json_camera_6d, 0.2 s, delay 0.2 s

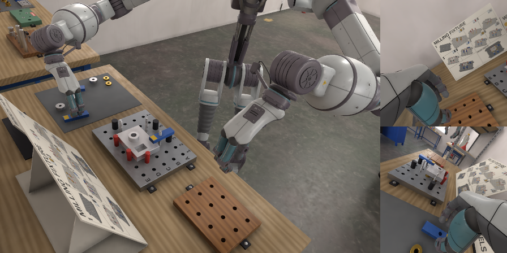R -429 -69 1103, -10 77 63, 54 57 -62, 37, tips 21 30 153, 33 87 154, 9 86 154. L 105 80 745, -12 76 64, 73 -37 57, 28, tips 22 -34 153, 34 -82 155, 9 -82 154. Camera 755, 12 -76 -64
{"right": {"position": [-0.429, -0.069, 1.103], "rotation": [0.835, -0.278, 0.476, 0.541, 0.573, -0.616], "gripper": 0.037, "thumb": [0.021, 0.030, 0.153], "index": [0.033, 0.087, 0.154], "middle": [0.009, 0.086, 0.154]}, "left": {"position": [0.105, 0.080, 0.745], "rotation": [-0.670, -0.538, 0.511, 0.733, -0.372, 0.570], "gripper": 0.028, "thumb": [0.022, -0.034, 0.153], "index": [0.034, -0.082, 0.155], "middle": [0.009, -0.082, 0.154]}}

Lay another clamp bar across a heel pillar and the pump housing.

{"right": {"position": [-0.430, -0.066, 1.107], "rotation": [0.838, -0.272, 0.473, 0.536, 0.576, -0.617], "gripper": 0.037, "thumb": [0.022, 0.029, 0.153], "index": [0.033, 0.087, 0.154], "middle": [0.009, 0.087, 0.154]}, "left": {"position": [0.105, 0.080, 0.745], "rotation": [-0.670, -0.538, 0.511, 0.733, -0.372, 0.570], "gripper": 0.028, "thumb": [0.022, -0.034, 0.153], "index": [0.034, -0.082, 0.155], "middle": [0.009, -0.082, 0.154]}}
